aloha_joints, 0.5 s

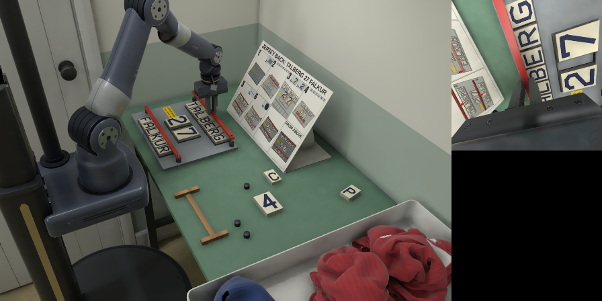R joints -23 44 84 0 52 114, 502 190 64, 0 1 -100, -100 2 0, 12. Torso joints 480. Base. Camera -65 -1043 925, 36 71 -61, 89 -45 0
[-0.403, 0.770, 1.459, 0.007, 0.906, 1.988, 0.11, 0.480, 0.000, 0.000, 0.000]

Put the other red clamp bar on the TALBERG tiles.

[-0.409, 0.784, 1.457, 0.007, 0.895, 1.995, 0.06, 0.480, 0.000, 0.000, 0.000]
